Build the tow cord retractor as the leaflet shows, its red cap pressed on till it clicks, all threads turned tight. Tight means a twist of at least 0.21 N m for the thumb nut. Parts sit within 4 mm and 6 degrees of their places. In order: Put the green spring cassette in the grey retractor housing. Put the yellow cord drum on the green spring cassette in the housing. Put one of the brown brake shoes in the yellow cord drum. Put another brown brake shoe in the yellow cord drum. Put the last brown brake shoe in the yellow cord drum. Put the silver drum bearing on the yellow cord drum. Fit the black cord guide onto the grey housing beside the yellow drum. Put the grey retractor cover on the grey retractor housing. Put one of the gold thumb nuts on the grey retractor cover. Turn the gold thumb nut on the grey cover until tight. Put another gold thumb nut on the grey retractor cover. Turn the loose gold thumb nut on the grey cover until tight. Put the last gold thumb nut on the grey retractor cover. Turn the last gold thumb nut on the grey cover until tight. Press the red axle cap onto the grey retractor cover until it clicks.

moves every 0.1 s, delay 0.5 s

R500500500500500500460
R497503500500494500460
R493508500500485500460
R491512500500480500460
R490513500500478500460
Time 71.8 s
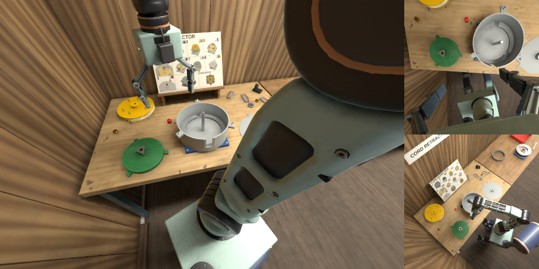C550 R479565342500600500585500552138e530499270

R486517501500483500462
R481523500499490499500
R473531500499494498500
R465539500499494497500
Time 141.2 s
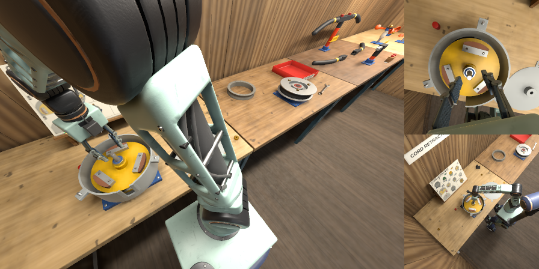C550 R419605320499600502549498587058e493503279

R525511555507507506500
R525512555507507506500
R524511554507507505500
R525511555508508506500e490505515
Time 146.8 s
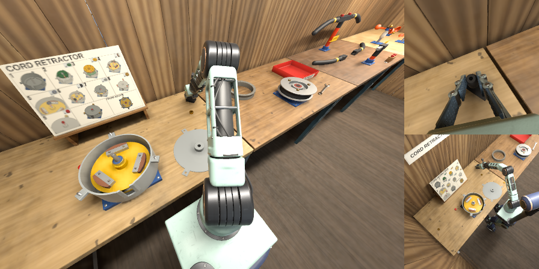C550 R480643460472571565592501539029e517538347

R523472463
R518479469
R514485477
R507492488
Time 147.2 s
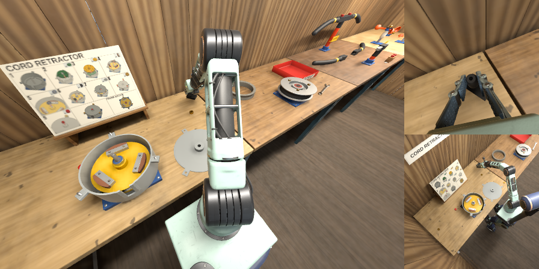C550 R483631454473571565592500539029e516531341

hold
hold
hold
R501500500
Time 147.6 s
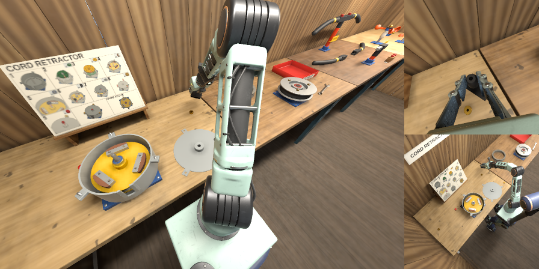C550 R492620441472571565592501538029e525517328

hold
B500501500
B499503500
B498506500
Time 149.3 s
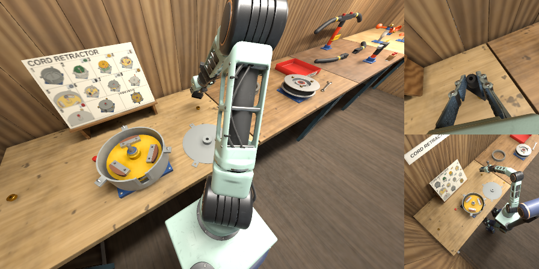C550 R493619439472571565592501539029e526515324

B490539501
B490539500
B490539500
B490539500
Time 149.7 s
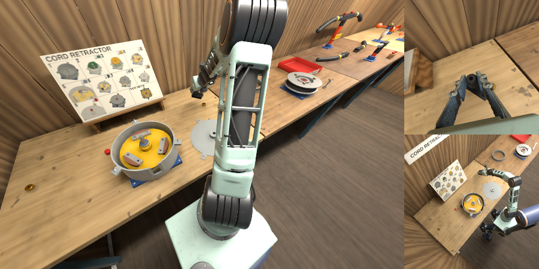C550 R493619439472571565592501539029e526515324

B490539500
B490538500
B491537501
B491536501
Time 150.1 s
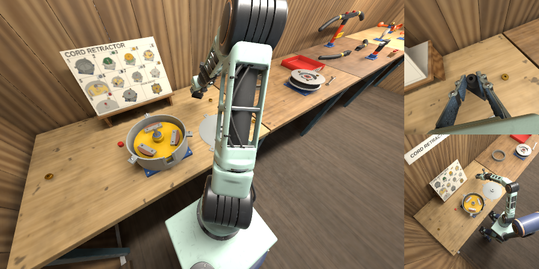C550 R493619439472571565592501539029e526515324

B491534500
B492532500
B493530500
B493528500
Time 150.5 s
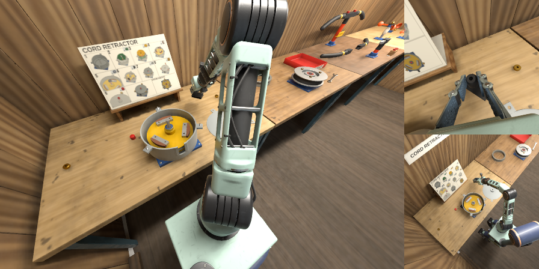C550 R493619439472571565592501539029e526515324

B493525500
B494523500
B495520500
B496517500
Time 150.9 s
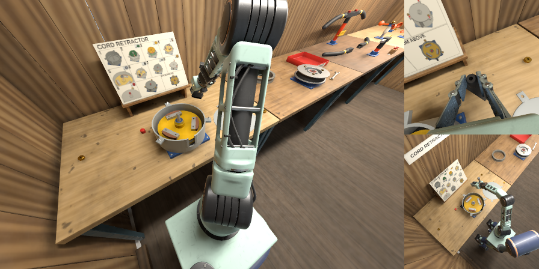C550 R493619439472571565592501539029e526515324

B496514501
B497511501
B498507500
hold
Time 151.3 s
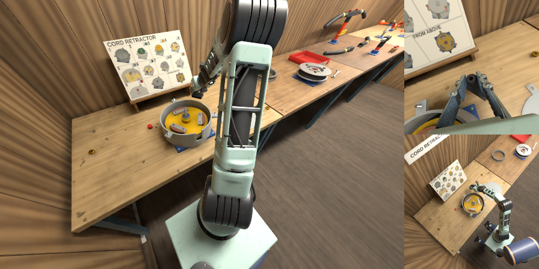C550 R493619439472571565592501539029e526515324

R500500500
hold
hold
hold
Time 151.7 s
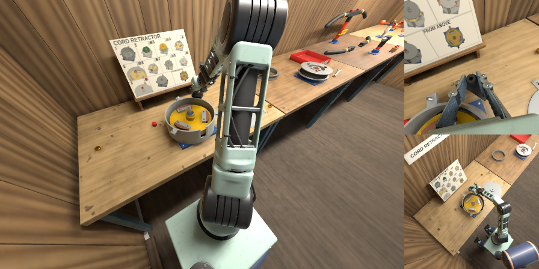C550 R493619439472571565592501539029e526515324

R500485499500500501500
R501472498499502502500
R504470496496505507500
R505477494494507512500
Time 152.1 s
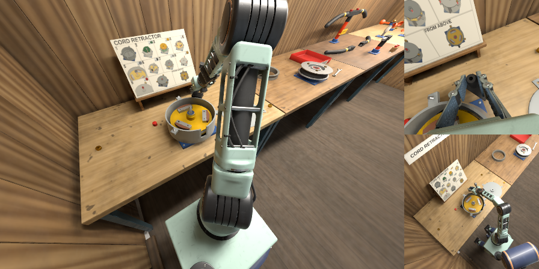C550 R493619439472571565592501539029e526515324

R509484493493510517500
R511488490491512521500
R512492488489514525500
R514495487487517528500
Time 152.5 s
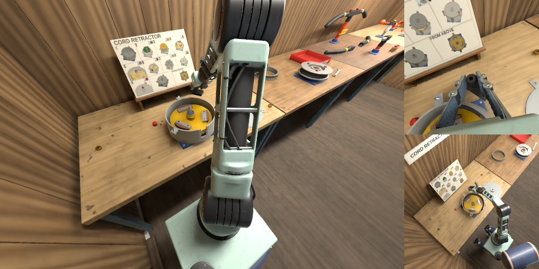C550 R493611438471571564593504537029e522513321

R514497487487518529500
R514498486487517529500
R514499486486517529500
R514501485485518529500
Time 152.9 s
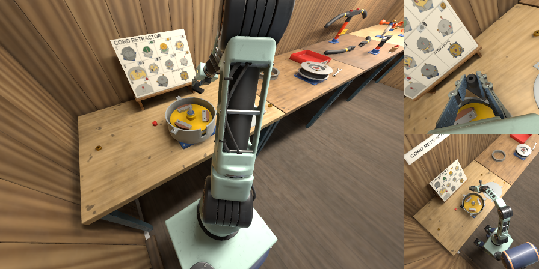C550 R497604434462570561592533519029e523510316

R513502484485518529500
R512502482484518528500
R511502479482517527500
R509501477481517526500
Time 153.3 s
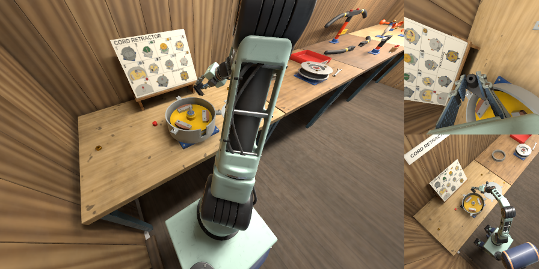C550 R504603428449562560570570486029e529509315

R508502475479517525500
R507502473478516525500
R505503471477515524500
R505503469475515523500
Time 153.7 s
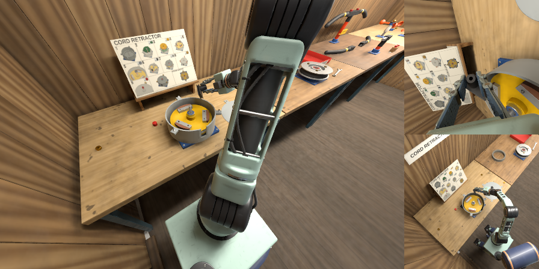C550 R509604421441553561528584453029e534509313

R503503467474514522500
R502503465473513522500
R500504462471511522500
R499504461470510521500
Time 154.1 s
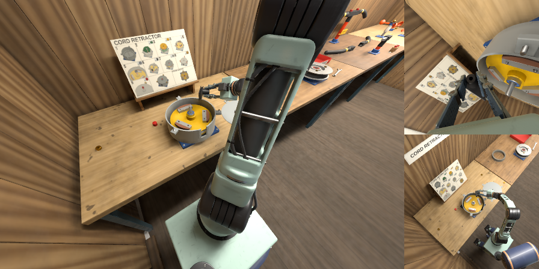C550 R513604410437549561482567428029e535508309

R498504460470510520500
R498503459470509520500
R498503459470508520500
R497504459470508521500
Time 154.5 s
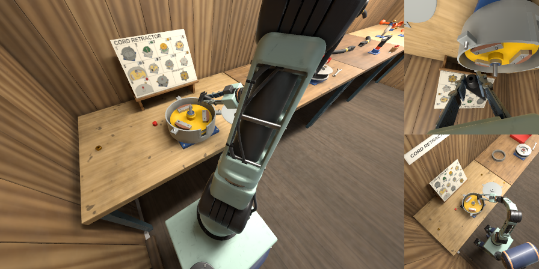C550 R514606395433550555450524417029e535505304

R497504459470509521500
R498504460470508520500
R498508465474507517500
R498513473480505513500
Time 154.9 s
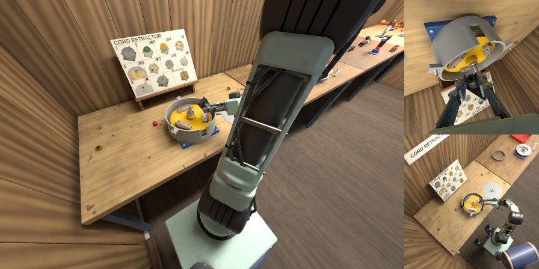C550 R513607378425551543438471427029e535504300

R498512484488502508500
R500508495
R500505500
R500504501
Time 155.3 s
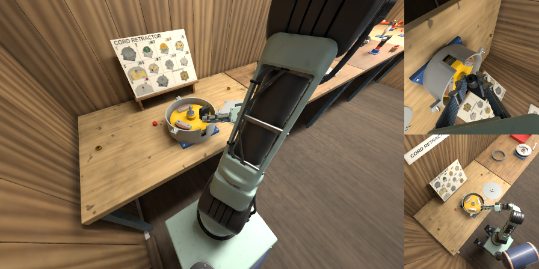C550 R512609360416543533446427458029e538505300

hold
R501502500
R500501500
hold
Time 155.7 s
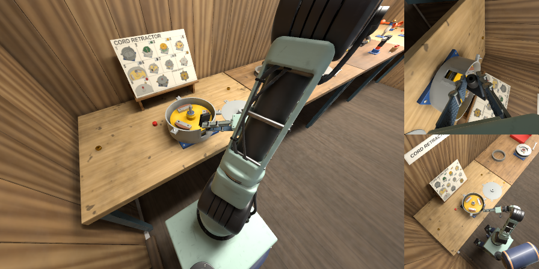C550 R512613355413539530453417471029e542508305

hold
hold
hold
hold
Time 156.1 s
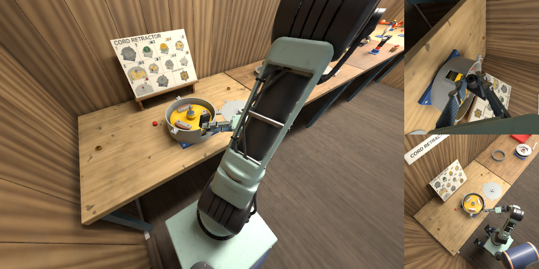C550 R512614355413540530452417471029e543508306

R501500500
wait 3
R501502502499501501500
R501505503498501501500
R501506502498500501500
R500504501
R500503500
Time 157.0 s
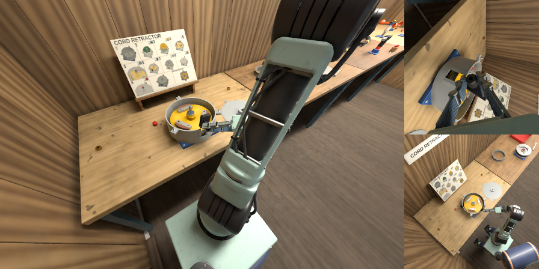C550 R512614355413540530452417471029e543508306

R500504500
R501504500
R501503500
hold
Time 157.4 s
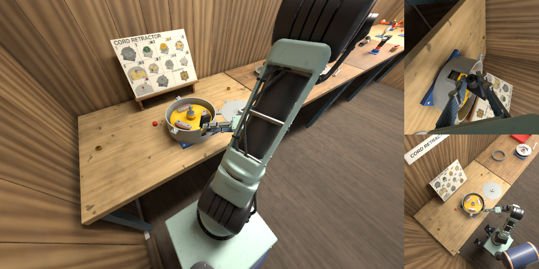C550 R512616356413539529453416473029e544510308

hold
hold
R501502500501501497500
R501503500503501494500
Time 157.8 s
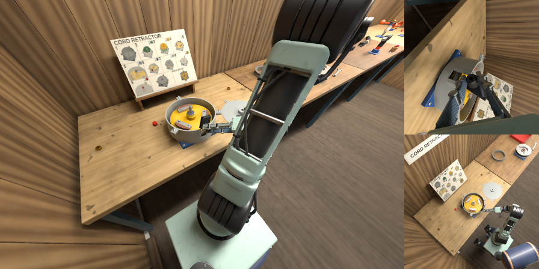C550 R512617356413539529454416473029e545511310

R500504499505501492500
R500504499505500491500
hold
hold
R501503499502500497500
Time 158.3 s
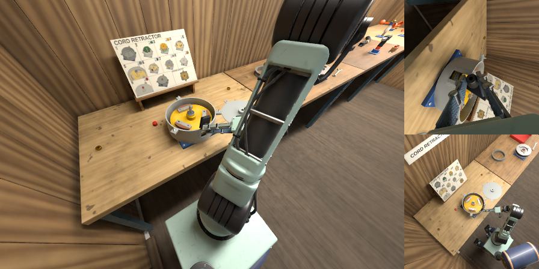C550 R512618356413540529452417472029e545510310

R500508499503501495500
R500521499
R500531500500500499500
R501529500
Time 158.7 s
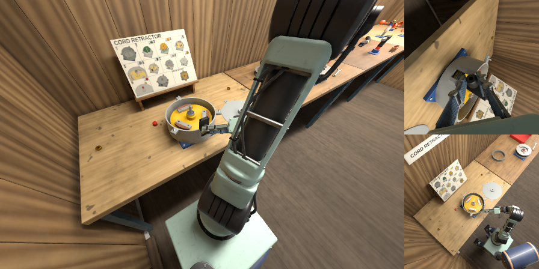C550 R512619355418547532444424468029e541507306

R500519500
R500513500
R500509500
R500505500
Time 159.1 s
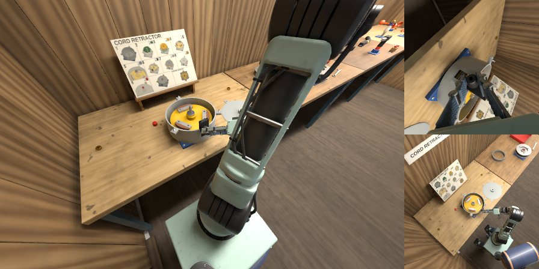C550 R512623355420549534441427465029e542508307

hold
hold
R500500500500500499518
hold
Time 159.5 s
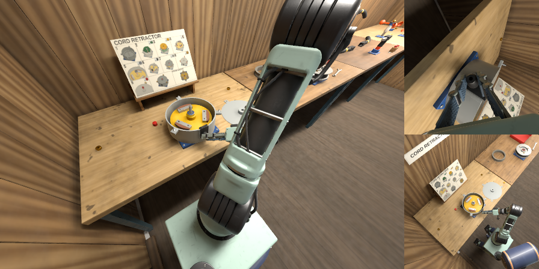C550 R512633355420550533441427466029e547514315

R500500500500500500500
hold
hold
hold
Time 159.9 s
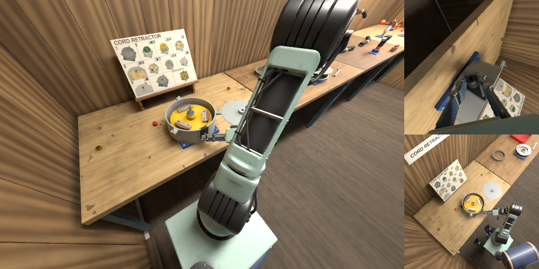C550 R512635355420549534441427466029e548515317

hold
hold
R509494496
R518489492
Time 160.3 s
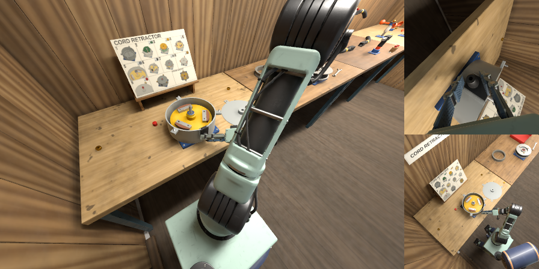C550 R512635355420550534440427466047e548515316

R521487490
R520488493500499500524
R518493504503493497500e503499496
R517499516506485493500e502504506
R521502528509476489500e501509516
R526502537512470486500
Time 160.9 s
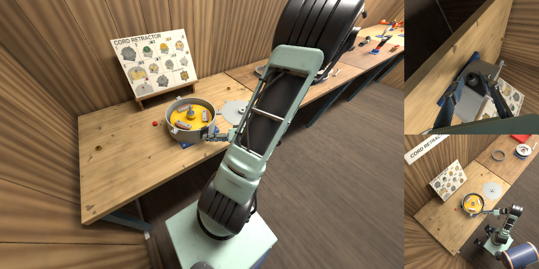C550 R516632354420550534440428466047e548514314

R529502541514467484500
R529502541515468484500
R529502540515468484500
R530502541514468484500
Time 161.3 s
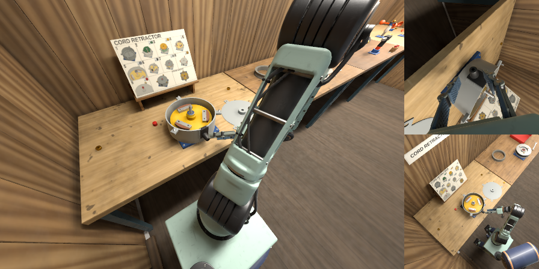C550 R524629355419552527441432456071e549513312

R530502541514468484500
R530502540515468485500
R530501540515468485500
R530502541514468484500
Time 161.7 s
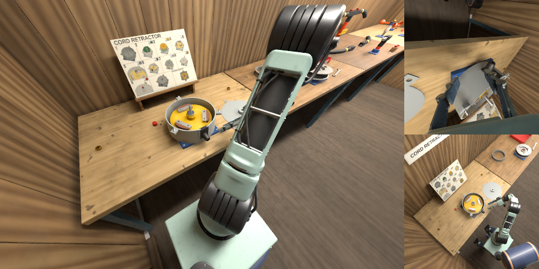C550 R536630372426567502458456420071e549520323

R529502542514468484500
R530502542515468484500
R530502541515468484500
R530502541515468484500
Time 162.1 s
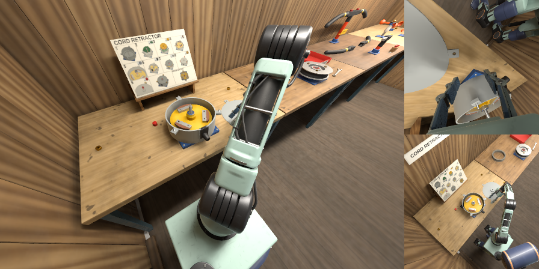C550 R549631389446583486497481402071e548528333

R526507537513472486500
R521512528510478489500
R512512516506487494500
R504508505
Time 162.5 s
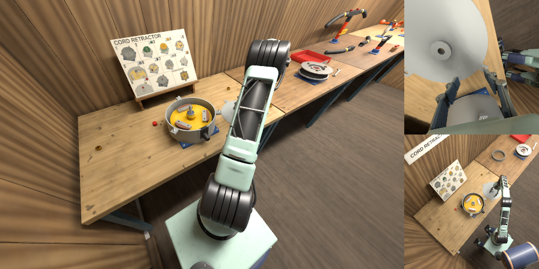C550 R561631407475596485541497409071e545536341

R501505500
R500503500
hold
hold
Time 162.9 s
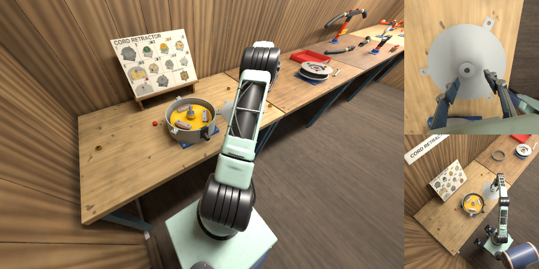C550 R572634423498600497575500433071e543541345

hold
R495498502
R491496504
R492498504
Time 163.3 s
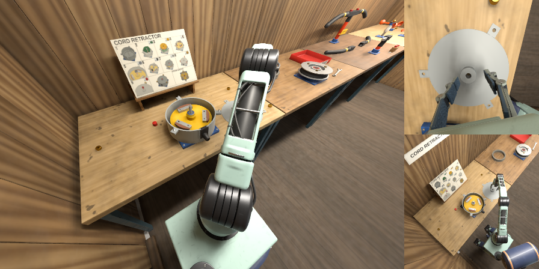C550 R573636424500600499577500436071e543542346

R498503501
R501505500
R501503500
hold
hold
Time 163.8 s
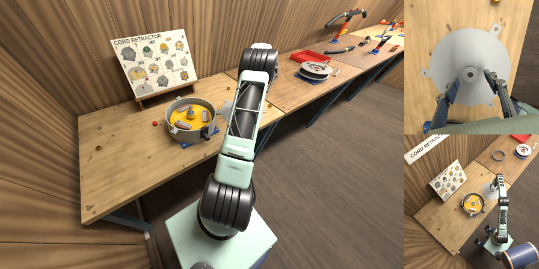C550 R571636425500600500577500436071e542542346

R500509500
R500517500
R500520499
R500517499
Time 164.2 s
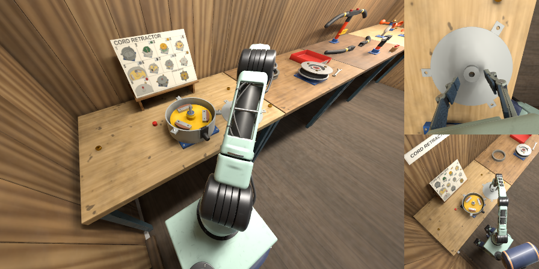C550 R571637426500600500577500436071e542542346

R500514500501500500500
R501511501
R501506500
hold
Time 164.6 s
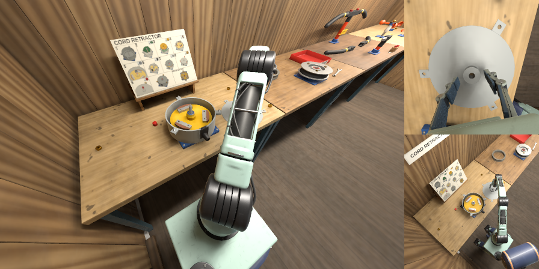C550 R571641426500600500577500436071e542544347

R500500500500500500490
R500500500500500500467
hold
hold
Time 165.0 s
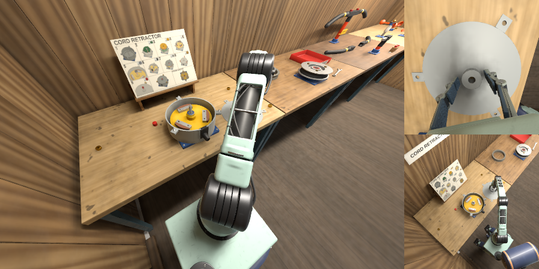C550 R571647426500600500577500436071e543545348

hold
hold
hold
hold
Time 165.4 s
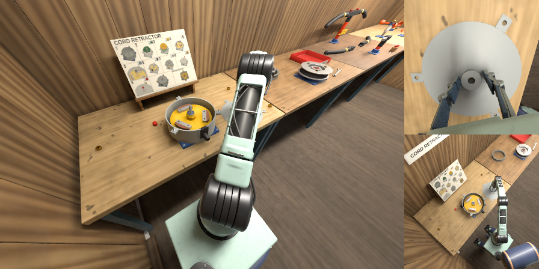C550 R571647426500600500577500436058e543546348

R500487500
R500470499
R500451500
R499442500
